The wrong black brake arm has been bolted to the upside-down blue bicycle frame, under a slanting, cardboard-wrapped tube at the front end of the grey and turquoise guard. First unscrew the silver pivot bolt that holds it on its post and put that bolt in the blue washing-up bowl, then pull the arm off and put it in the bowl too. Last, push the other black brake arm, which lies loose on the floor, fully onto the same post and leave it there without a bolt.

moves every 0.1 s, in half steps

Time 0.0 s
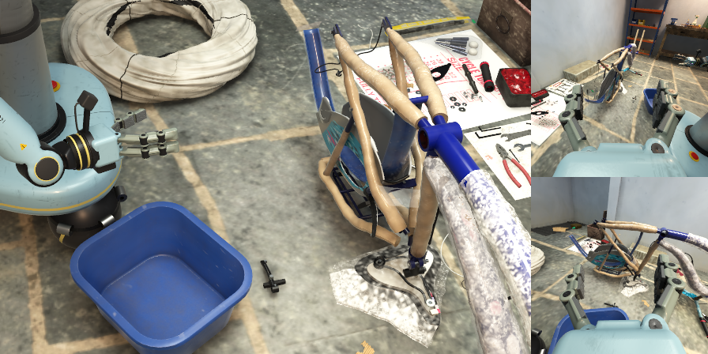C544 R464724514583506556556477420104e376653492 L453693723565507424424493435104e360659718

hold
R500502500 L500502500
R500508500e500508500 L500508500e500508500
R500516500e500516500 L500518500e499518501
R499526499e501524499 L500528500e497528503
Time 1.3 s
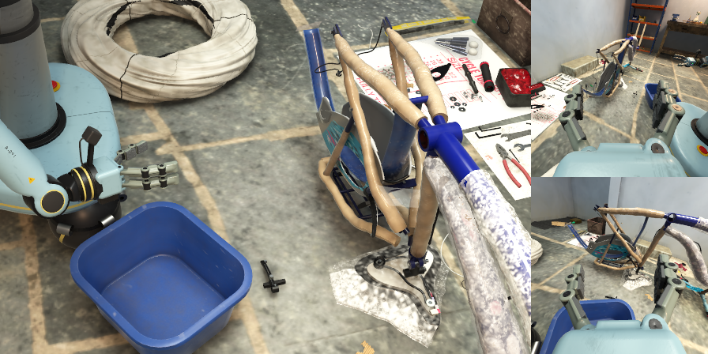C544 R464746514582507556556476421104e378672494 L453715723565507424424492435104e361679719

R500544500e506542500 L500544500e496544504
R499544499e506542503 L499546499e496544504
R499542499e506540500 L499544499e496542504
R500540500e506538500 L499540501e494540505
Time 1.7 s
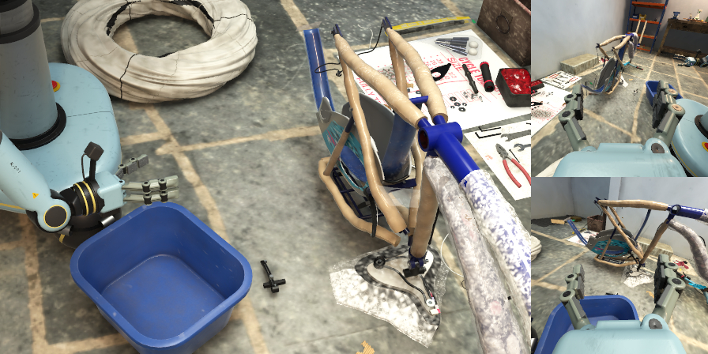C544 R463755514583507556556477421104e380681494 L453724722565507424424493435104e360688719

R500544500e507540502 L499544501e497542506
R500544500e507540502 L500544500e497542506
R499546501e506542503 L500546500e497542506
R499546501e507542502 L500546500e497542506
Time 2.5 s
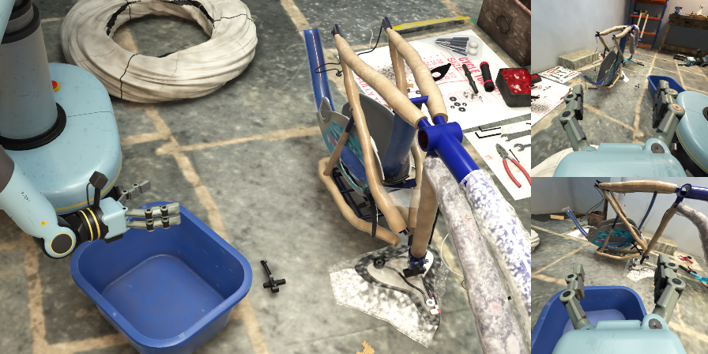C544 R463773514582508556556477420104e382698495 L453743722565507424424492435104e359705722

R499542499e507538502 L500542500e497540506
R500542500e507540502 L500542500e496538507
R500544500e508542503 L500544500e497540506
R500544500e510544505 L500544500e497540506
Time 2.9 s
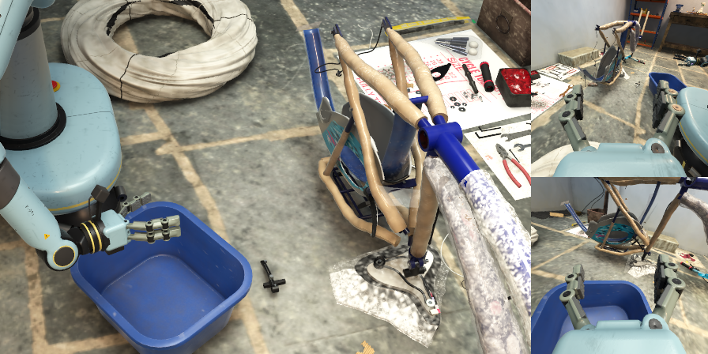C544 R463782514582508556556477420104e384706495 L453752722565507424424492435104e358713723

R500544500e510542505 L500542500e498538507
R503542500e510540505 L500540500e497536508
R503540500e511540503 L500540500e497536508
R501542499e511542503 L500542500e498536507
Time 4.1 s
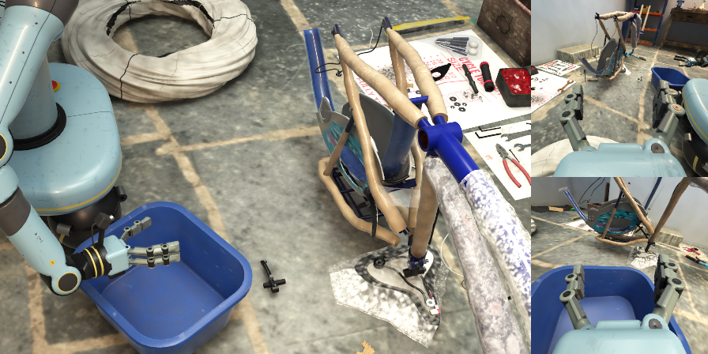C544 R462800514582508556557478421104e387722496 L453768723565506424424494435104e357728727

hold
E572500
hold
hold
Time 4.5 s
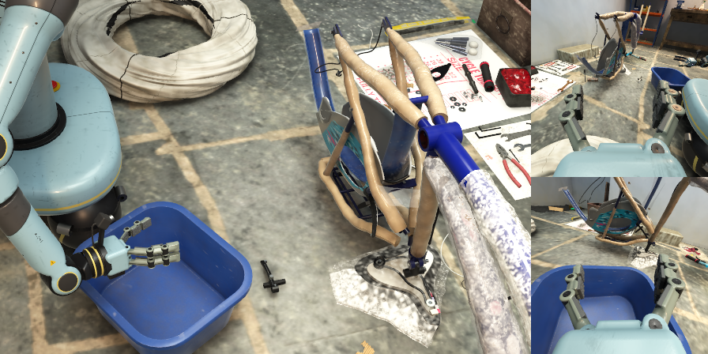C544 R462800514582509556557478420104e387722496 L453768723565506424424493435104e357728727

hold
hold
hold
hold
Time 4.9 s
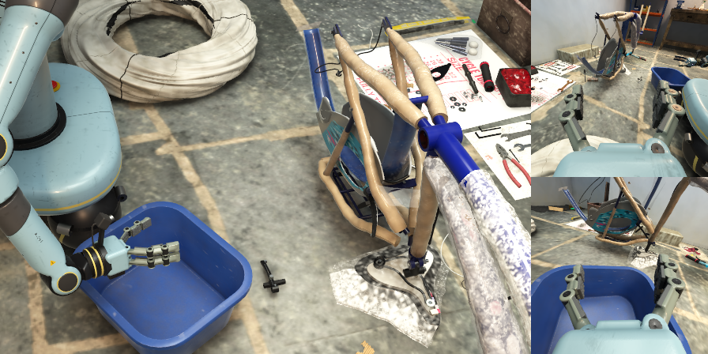C544 R462800514582509556557478420104e387722496 L453768723565506424424493435104e357728727

E504488
E513462
E524434
E530418
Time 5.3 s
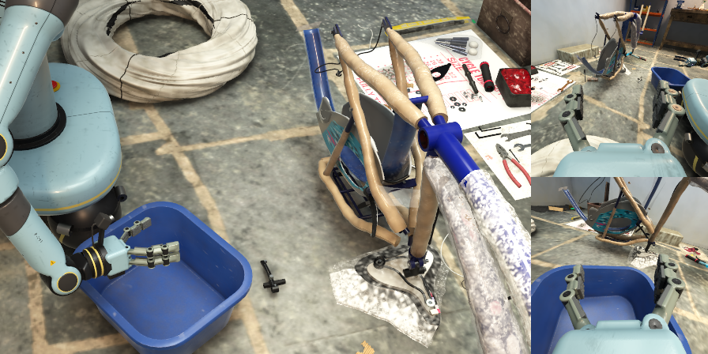C544 R462800514582509556557478420104e387722496 L453768723565506424424493435104e357728727

E527425
E518450
hold
hold
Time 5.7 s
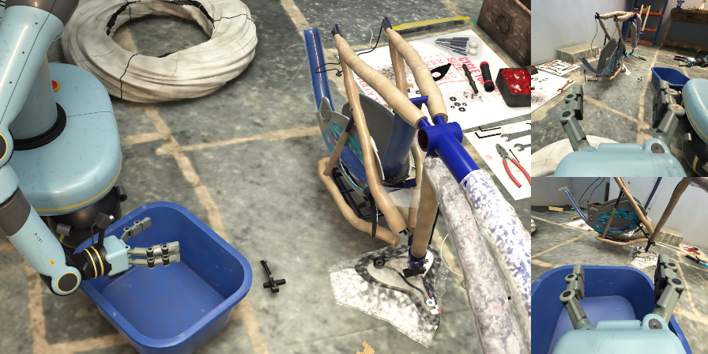C544 R462800514582509556557478420104e387722496 L453768723565506424424493435104e357728727

hold
hold
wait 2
R535496519511486528500
R571494540521474554500
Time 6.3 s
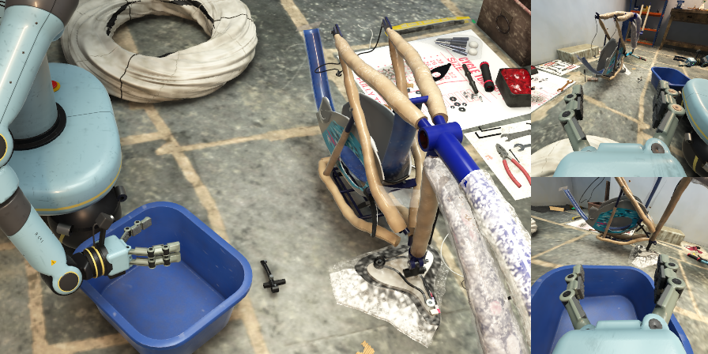C544 R464801515580512559560484422104e388721494 L453768723565506424424493435104e357728727

R595490554522474569500
R598490555516484571500 L500500500
R605486557513500568500
R608486553512518560500
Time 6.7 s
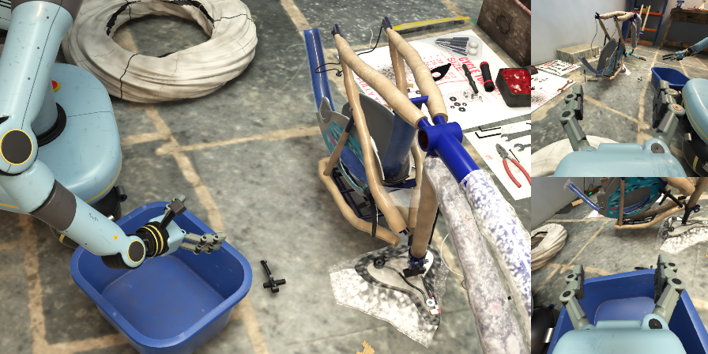C544 R485799526560537571566526430104e403713483 L453768723565506424424493435104e357728727

R609484551517538551500
R606484550524554542500 L500498500
R598484544533564530500
R590486539538568522500
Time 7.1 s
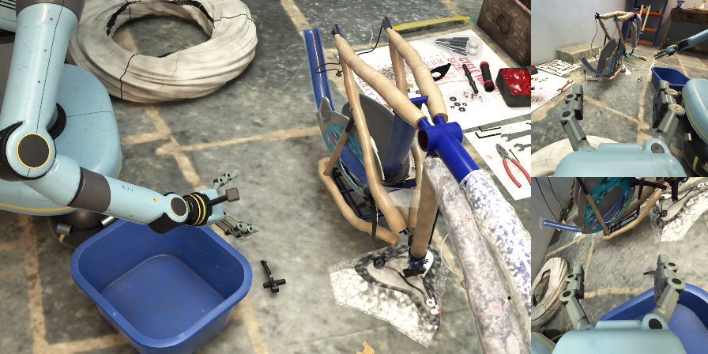C544 R506796536568546557529555421104e408719486 L454768723565506424424493435104e357728727

R579486534543568518500
R575486534548566514500
R570488531549564511500
R567490530552564508500
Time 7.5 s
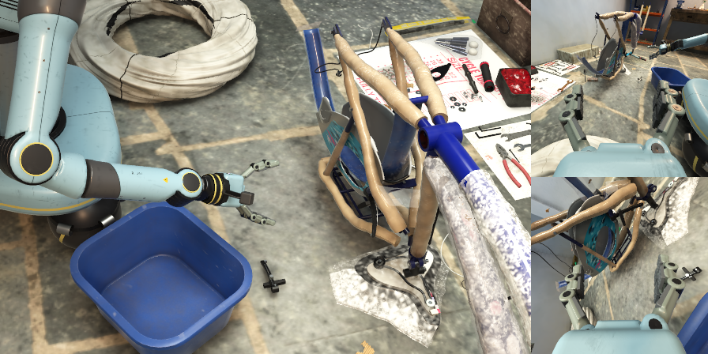C544 R521793543585540535488579440104e406733500 L453768723565507424424493435104e357728727

R564488529553564505500
R562488528555562505500
R559488527556560502500
R559490527556560502500
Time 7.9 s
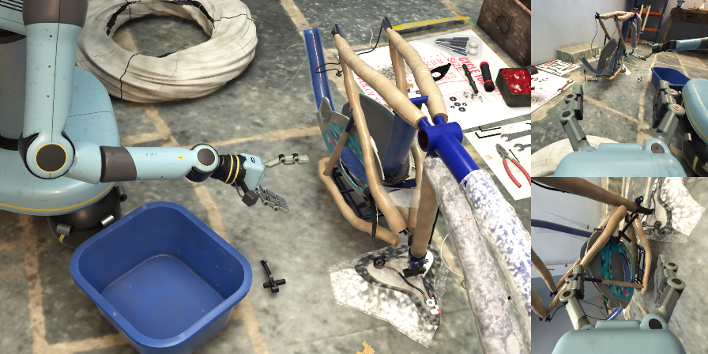C544 R534791548593534511468593485104e409746519 L453768723565507424424493435104e357728727

R559490527558560500500
R559490527557560498500
R559492527554558497500
R563494525550554496500
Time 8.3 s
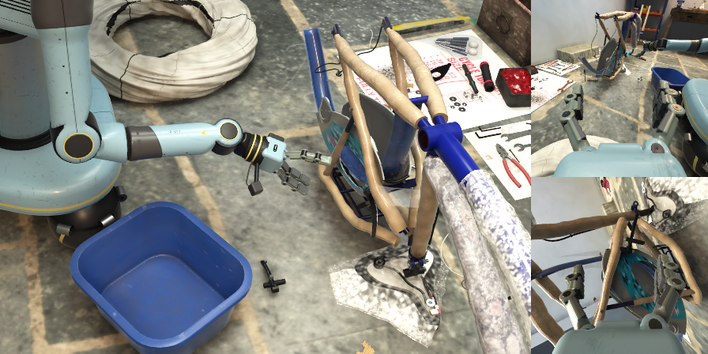C544 R547790553593534485473590535104e419754540 L454768723565507424424493435104e357728727

R564504512535538497500
R566514499518520497500
R565522486506508500500
R562524483
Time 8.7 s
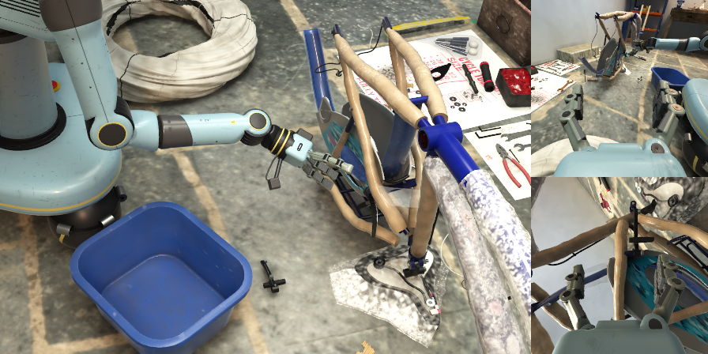C544 R560792554590536474483582554104e434753549 L453768723565507424424493435104e357728727

R538516488
R513506495
hold
hold
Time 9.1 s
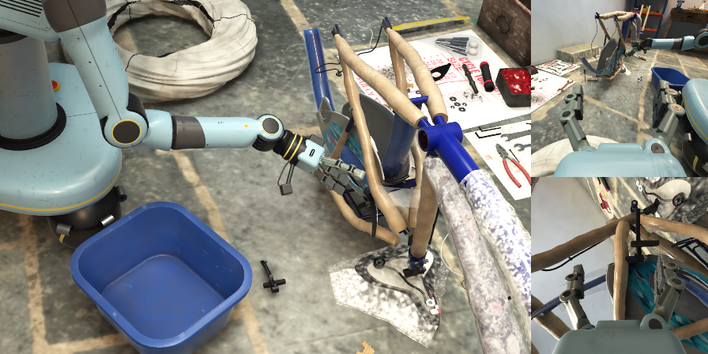C544 R565794552589536474483582554104e439752549 L453768723565506424424493435104e357728727

R515508490
R533514479503498501500
R542516476
R538514477503498501500
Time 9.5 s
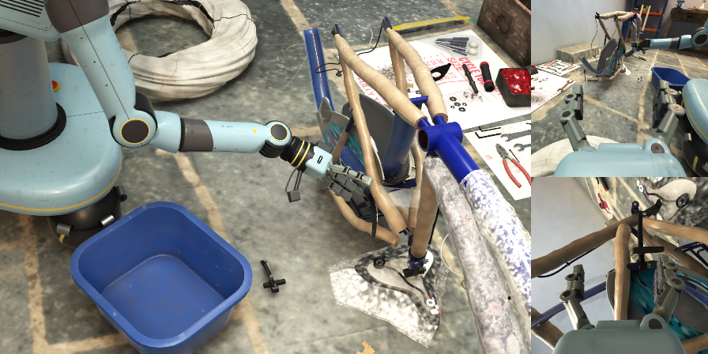C544 R571796549590537475482581555104e445751548 L454768723565506424424493435104e357728727

R529510485
R517504494500498500500
R512496508500494496500
R515490518503488492500
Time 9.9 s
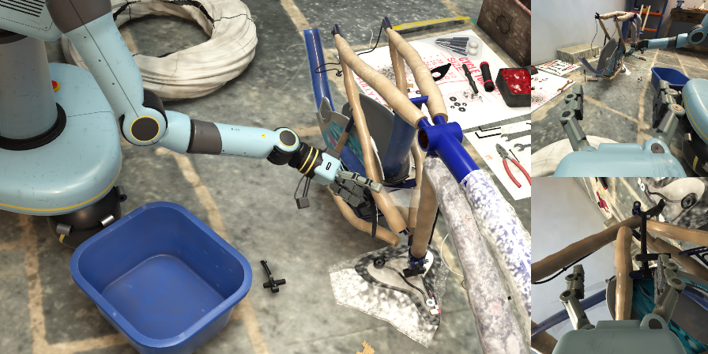C544 R575798547590537477481581555104e449749547 L453768723565506424424493435104e357728727

R517482523506484487500
R516478524504482483500
R511478524504480481500 L500500500
R505480526506478483500
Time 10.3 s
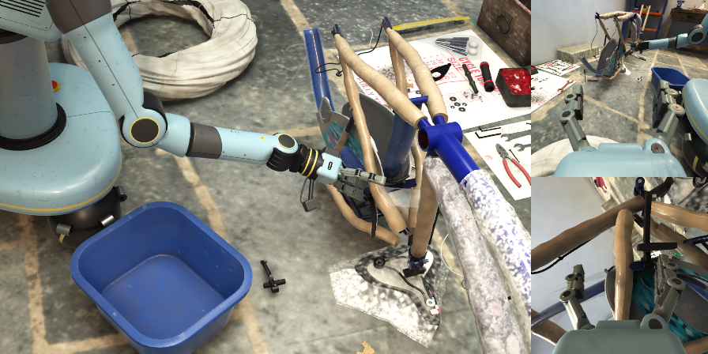C544 R577796551595529490481582554104e449749545 L454768723565507424424493435104e357728727

R500478523
R497486510
R492498490497512503500 L499500498
R489510476494524513500
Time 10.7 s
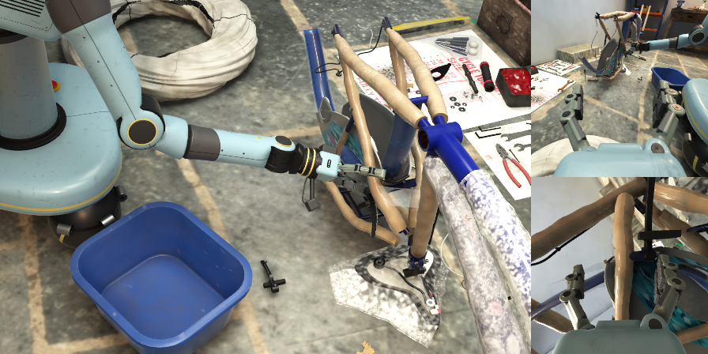C544 R576794554596526494482581555104e448749545 L453768723565506424424493435104e357728727

R486518469494528519500 L500498500
R486522469494526519500
R491518476496518512500 L500498500
R501510487
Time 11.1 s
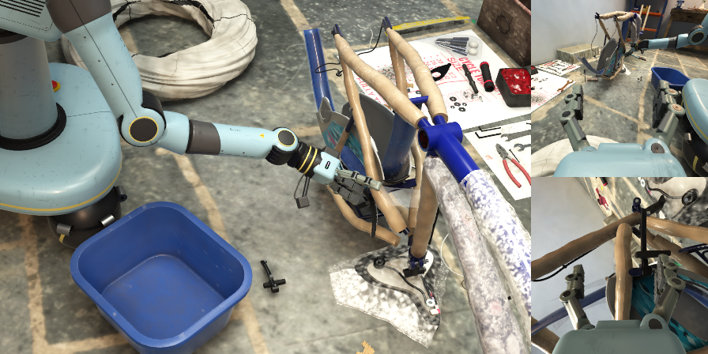C544 R574797548591536478481581555104e449749547 L453768723565506424424493435104e357728727

R511498502502500499500
R514490514502492495500
R517484521502486489500
R515482522503482484500
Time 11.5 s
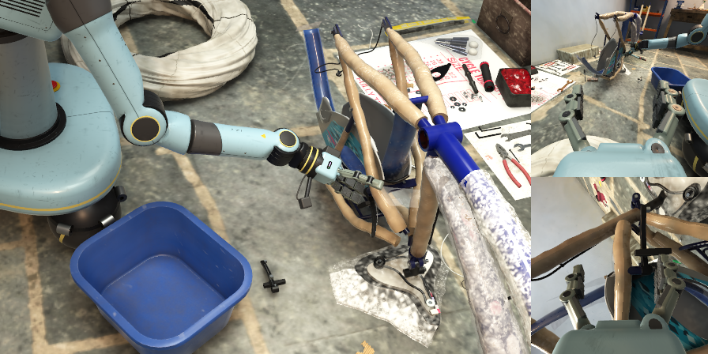C544 R576797550592534482481581555104e450749547 L453768723565506424424493435104e357728727

R513480523506478481500
R509478524506478483500
R503478525506484487500
R499482513 L500500500
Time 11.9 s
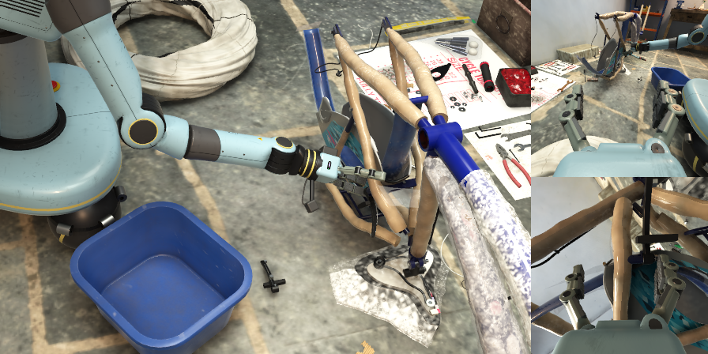C544 R577795554596526496480581555104e449749545 L454768722565506424424493435104e357728727

R494490502500498496500
L500500500
R496498501
hold
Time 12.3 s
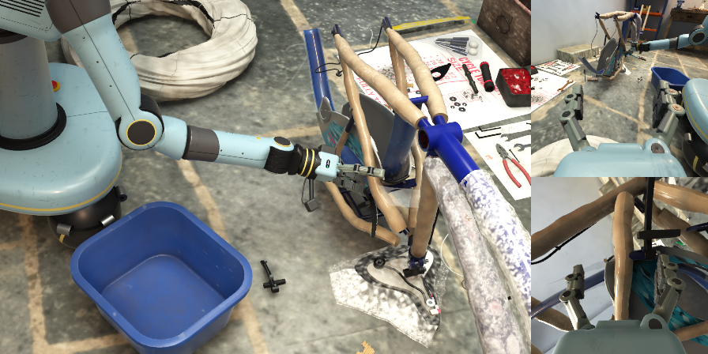C544 R576793555597524497481581555104e448749545 L453768723565506424424493435104e357728727

R500498500
R498502490500508504500
R495508481496520512500
R490516474494526517500
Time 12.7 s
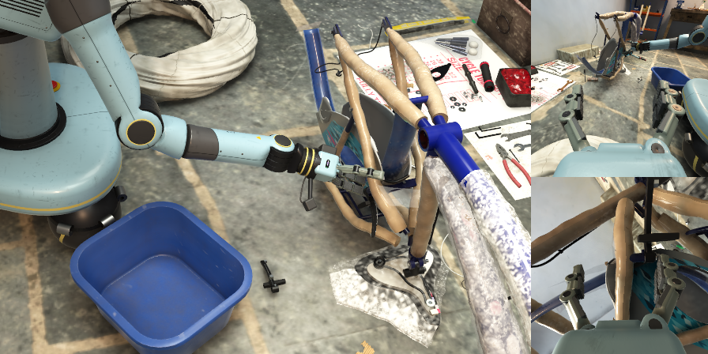C544 R576794553596527491482581556104e448749545 L453768723565506424424493435104e357728727

R486520469493526520500 L499498498
R489518470496522517500
R498512484497514510500
R507504497499504503500
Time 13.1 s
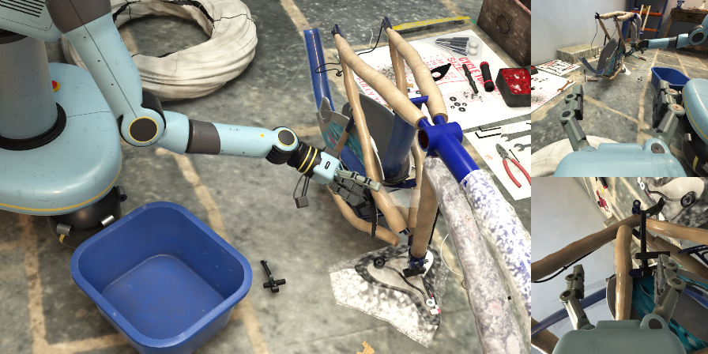C544 R574798548590537476481581555104e449749548 L453768722565506424424493435104e357728727

R512494510502494495500
R515488516503488490500
R514484520504484488500
R513482523505482485500
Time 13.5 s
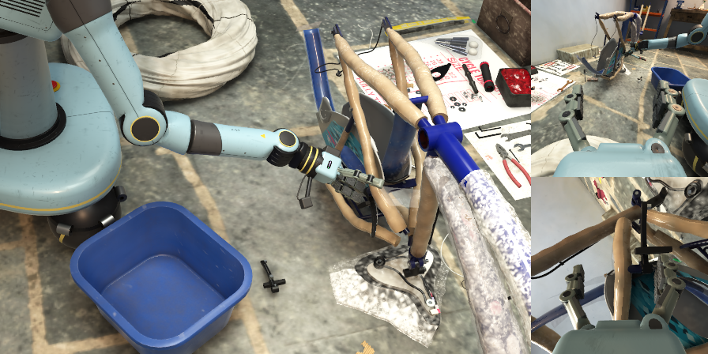C544 R576797551593533483481581555104e449749547 L453768722565506424424493435104e357728727

R511480524504480483500
R504482522505480485500
R499484513
R493490505 L500500500
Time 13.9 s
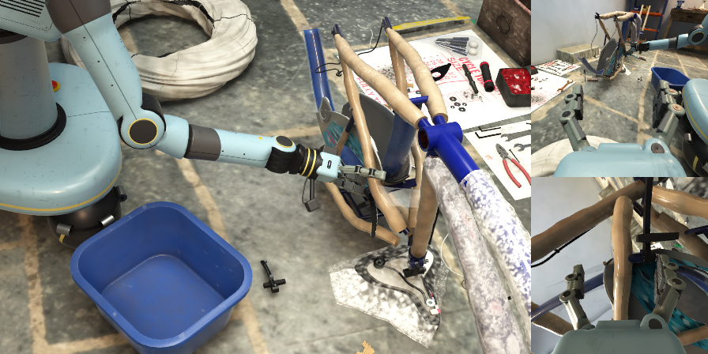C544 R577794554596526495481581555104e449749545 L453768723565506424424493435104e357728727

hold
hold
R500498500 L500498500
hold
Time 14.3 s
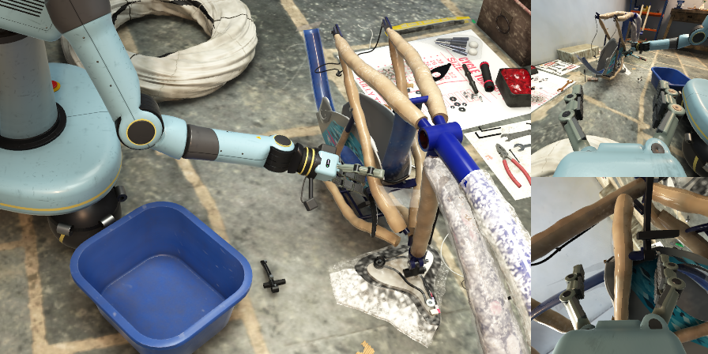C544 R576794555597525496481581556104e448749545 L453768723565506424424493435104e357728727

R487496501497500499492
R460490502496498500500
R446492505487494505474
R462506508469486509500
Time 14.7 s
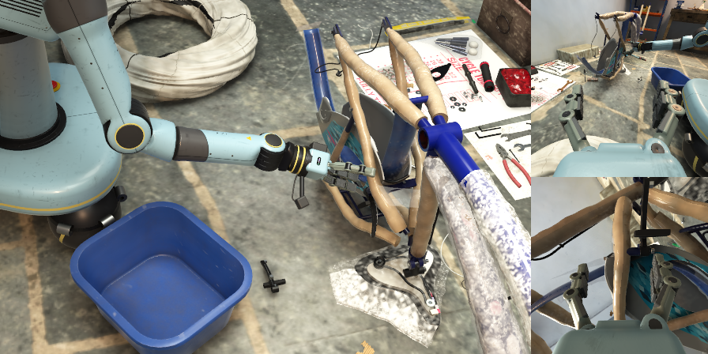C544 R570793555596526496479583552090e441751543 L454768723565506424424493435104e357728727

R485518510454480513468
R493526511447476513500
R496526512447474513477
R496528512447472513500
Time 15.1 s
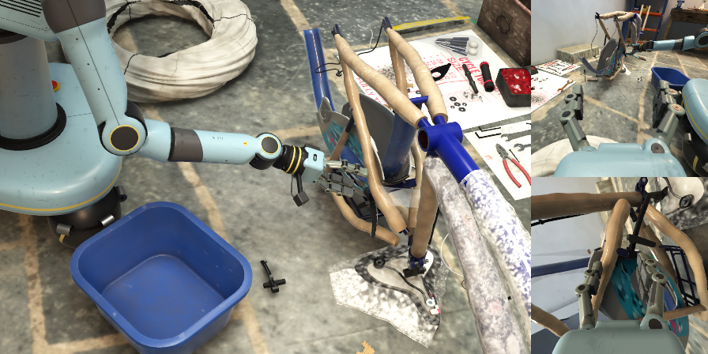C544 R567798557594535500466593516052e440751542 L453768723565506424424493435104e357728727

R496526512449470511476
R495530515449468511500
R496526512450468508483 L500500500
R495526510453468507500
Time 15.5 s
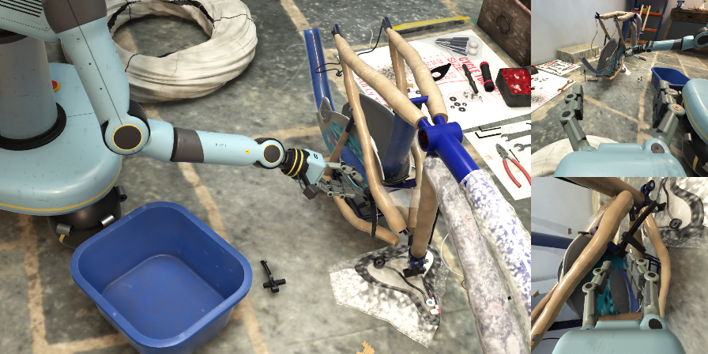C544 R566803560591542506460588475022e441751543 L453768723565506424424493435104e357728727

R499524509461472504500
R509516507475482503500
R512510504
R507504502
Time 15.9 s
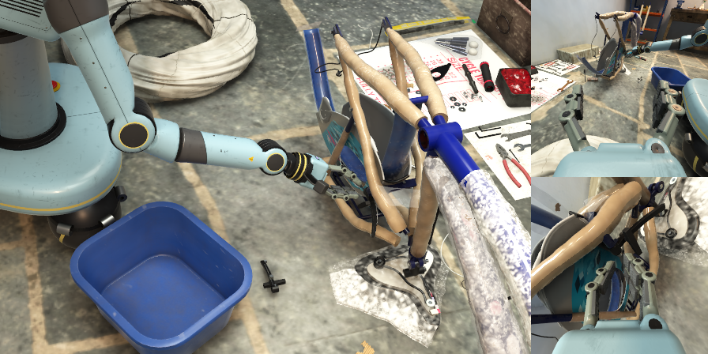C544 R568807561589545509463581454016e444750544 L454768723565506424424493435104e357728727

hold
hold
R506504500500502500497
R513508501499504498500
